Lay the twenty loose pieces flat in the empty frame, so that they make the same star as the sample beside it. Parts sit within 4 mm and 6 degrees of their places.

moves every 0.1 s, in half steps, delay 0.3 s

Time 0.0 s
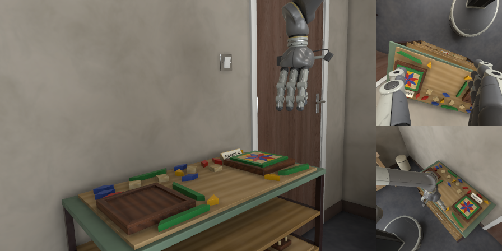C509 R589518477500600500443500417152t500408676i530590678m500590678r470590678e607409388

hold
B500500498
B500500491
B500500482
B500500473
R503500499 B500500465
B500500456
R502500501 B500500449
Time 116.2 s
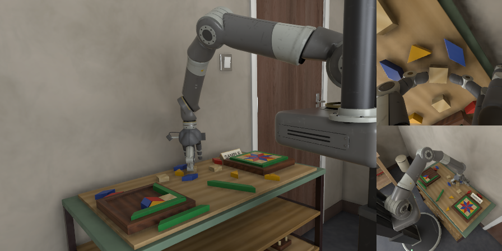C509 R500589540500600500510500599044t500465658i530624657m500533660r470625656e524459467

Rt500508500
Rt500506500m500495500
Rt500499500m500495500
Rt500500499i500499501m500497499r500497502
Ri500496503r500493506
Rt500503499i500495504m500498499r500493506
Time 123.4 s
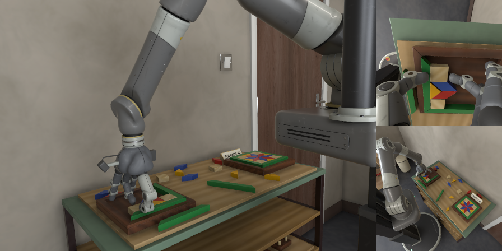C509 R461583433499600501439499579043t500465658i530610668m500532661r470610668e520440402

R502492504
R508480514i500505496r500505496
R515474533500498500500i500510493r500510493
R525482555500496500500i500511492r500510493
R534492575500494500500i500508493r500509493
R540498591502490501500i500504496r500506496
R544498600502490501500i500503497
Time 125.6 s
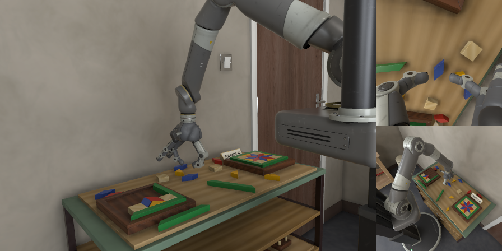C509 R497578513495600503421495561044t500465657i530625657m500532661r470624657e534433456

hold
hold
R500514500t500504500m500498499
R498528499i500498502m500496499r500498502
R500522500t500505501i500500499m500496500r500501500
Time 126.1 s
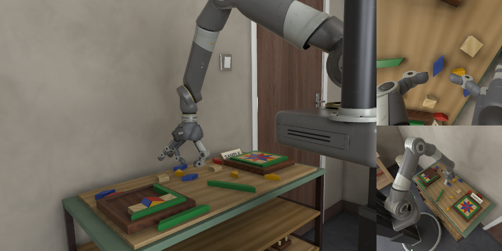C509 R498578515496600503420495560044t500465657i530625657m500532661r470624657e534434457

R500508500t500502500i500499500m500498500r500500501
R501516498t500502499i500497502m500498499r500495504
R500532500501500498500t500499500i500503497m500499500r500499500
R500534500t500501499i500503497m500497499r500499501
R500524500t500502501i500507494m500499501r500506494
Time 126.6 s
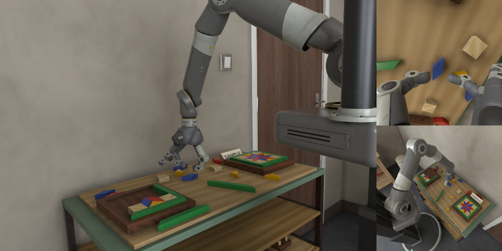C509 R498582514495600503420495560036t500469658i530620661m500528660r470625657e533436459

R502512501t500501500i500505495m500498500r500505495
Rt500501501i500506494m500500501r500505496
Rt500501500i500505496r500503497
hold
Rr500505496
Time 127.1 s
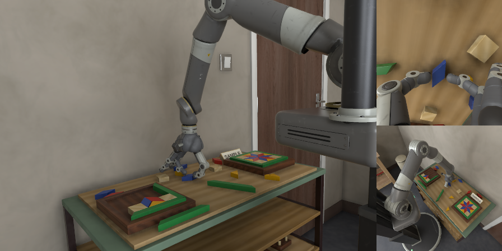C509 R498589515496600503420495560032t500471658i530620661m500526660r470619662e531441461

Ri500504496r500505496
hold
Rr500503497
Rt500504500i500503498m500495500
Rt500505500
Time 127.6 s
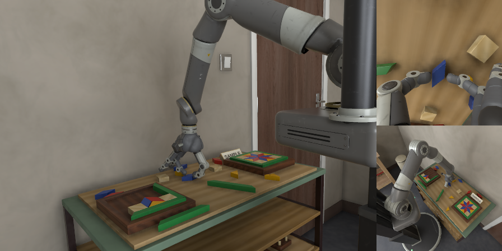C509 R498589515496600503420495560032t500471658i530622659m500526660r470622659e531441461

Rm500495500
Rt500504500m500495500
Rt500499500
Rt500499499i500498502m500497498r500498502
Rt500500499i500494505r500493506
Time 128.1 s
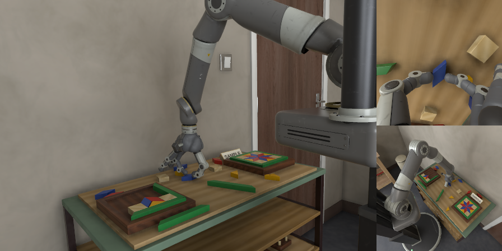C509 R498589515496600503420495560022t500475658i530624657m500521661r470624657e531441461

Rt500502499i500493506m500497498r500493506
Ri500492506r500493505
Ri500493506m500498500r500495504
R500498500i500494505r500495504
R500480500i500496503r500495503
R499460497t500502499i500502499m500497499r500497502
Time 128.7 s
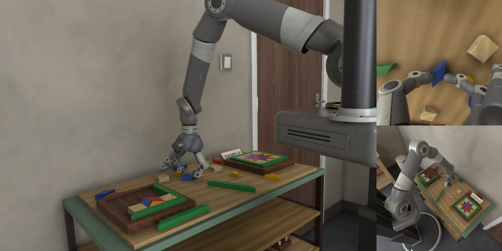C509 R498589515496600503420495560021t500475658i530618663m500520659r470617663e531441461

R496442491i500502498r500498501
R490436478500502500500i500501499
R475454445500508500500
R462480413498512499500i500497502
R454496396499512497500
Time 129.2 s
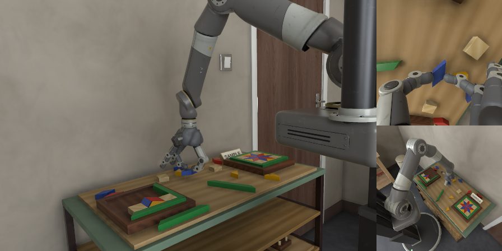C509 R497581514496600503420495560021t500475658i530614666m500520660r470611667e533436458

R452500395499514497500e474496420
R455500394498514499500e476500421
R455500394498514499500
R455502397498512499500
R457502403500512500500
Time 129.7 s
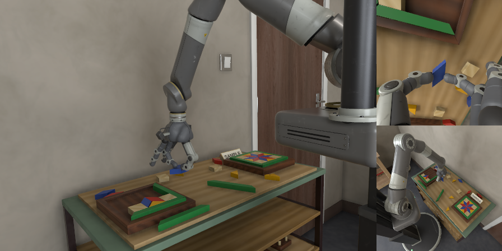C509 R487574491497600503427495568021t500475658i530611667m500520660r470611668e530430440

R461502415500510500500
R467502428498508499500
R476508448497506501500
R484512464499504502500
R493508481
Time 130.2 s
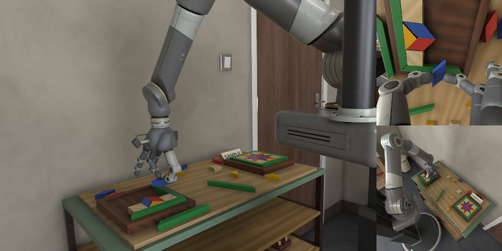C509 R475575464498600503436496577021t500475658i530611667m500520660r470611668e526431420

R497502493
R500500500
hold
hold
hold
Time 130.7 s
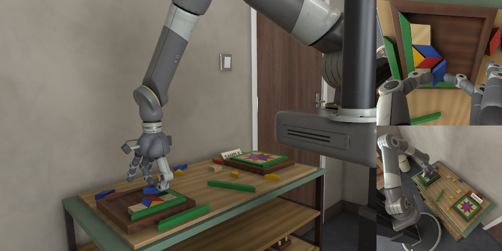C509 R471577455498600503439496579021t500475658i530611667m500520660r470611668e524432415

hold
R500502500502500501500
R500506500507498504500
R503510499507498504500
R503510499503498502500
R500512500
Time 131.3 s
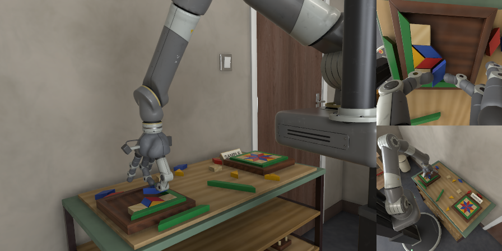C509 R471577455497600504438495579021t500475658i530611667m500520660r470611668e524432415

R500512500
R500510500
R500510500
R501510498
R504506498
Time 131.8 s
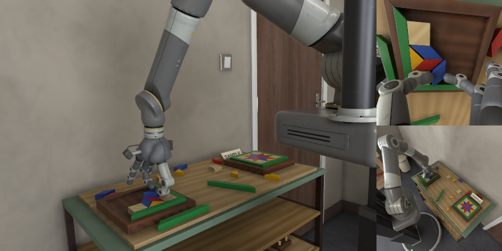C509 R471581455495600506438492578021t500475658i530611667m500520660r470611668e523434414

R505502496
R505500496
R505500496
hold
hold
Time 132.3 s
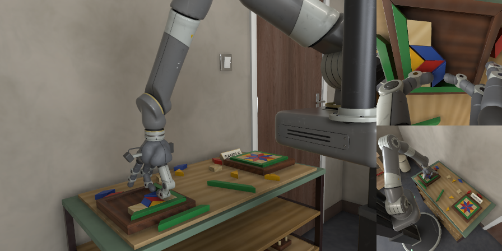C509 R472582454495600506438492578021t500475658i530611667m500520660r470611668e523434414

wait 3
Rt500501500m500498500
R500498500t500501500m500499500
Rt500498500m500502500
Rt500497500m500503500
Rt500495500i500502499m500507500r500502499
Rt500497500i500507495r500508495
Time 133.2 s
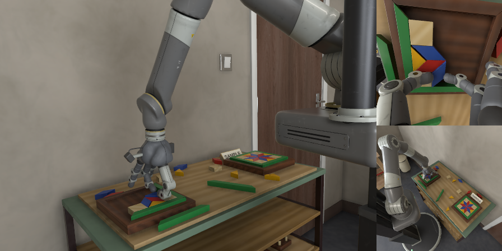C509 R472582454495600506438492578021t500475658i530611667m500520661r470611668e523434414

Ri500510493r500510493
Ri500509493r500509493
Ri500506495r500506495
Ri500503497
Ri500503497r500502498
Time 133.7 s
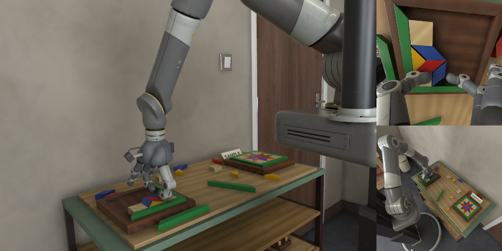C509 R472582454495600506438492578031t500471658i530618663m500526661r470618663e523434414

hold
R501492506500502500500i500504496r500501499
R503478518500504500500r500503497
R508474536500516500500
R510484556498536499500i500503497
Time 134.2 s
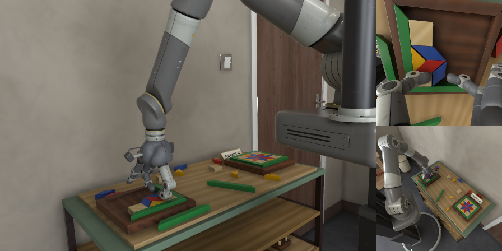C509 R472582454495600506438492578032t500471658i530622660m500527661r470622660e523434414

R513494574498554499500e485520509
R514500588498566499500
R518500593498574499500
R519500599497576501500i500503497
R517500598497574501500r500504496
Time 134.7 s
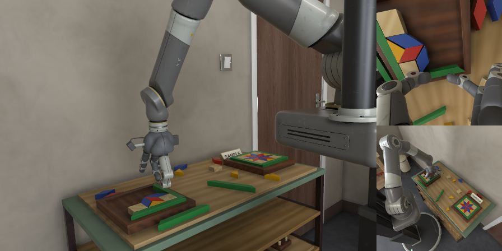C509 R475578469498600506466493594032t500471658i530621660m500527661r470622659e523434416

R517500598497574501500
R517500598499574502500i500503497
R519500599499574502500
R518500596498574503500i500503497
R519500594498572503500i500503497
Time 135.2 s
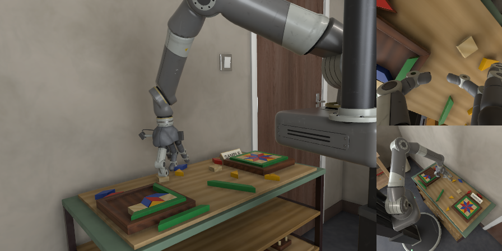C509 R480578495502600503538496593032t500471658i530620661m500527661r470622659e517444426

R517500586501564503500i500503497e490544543
R515498575501556503500i500503497e492540535
R511496558501542503500
R509498546502526501500i500505496
R505498529502512501500
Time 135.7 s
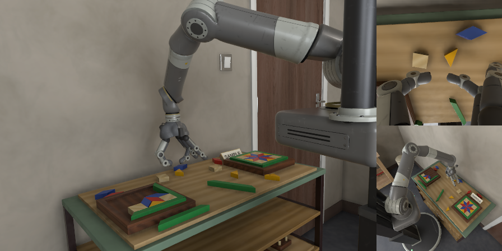C509 R485578521501600500587499549032t500471658i530617664m500527661r470622659e513457440

R502498513i500505496
Ri500505496
Ri500504496
hold
Ri500504496
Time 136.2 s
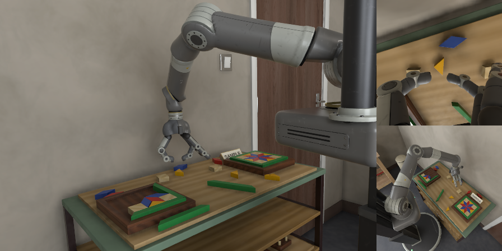C509 R486577530500600500595499533032t500471658i530621660m500527661r470622659e513462446

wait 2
R500516500
R500532500
R500540500497500501500
R500540500
R500536500
